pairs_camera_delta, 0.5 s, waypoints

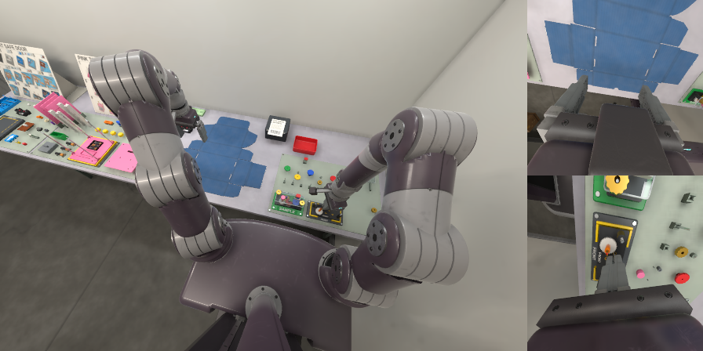R 262 127 731, 0 50 86, -10 -86 50, 2. L -288 -162 715, 0 50 87, 97 21 -12, 94. Base. Camera 753, 0 -50 -87

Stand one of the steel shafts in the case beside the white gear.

R: position x=+0 y=+2 z=+3 rotation rx=+0.1 ry=+0.0 rz=+0.0 grip=-2 | L: position x=+0 y=+0 z=+0 rotation rx=+0.1 ry=+0.0 rz=+0.0 | base forward=+0 left=+0 turn_left=+0.0
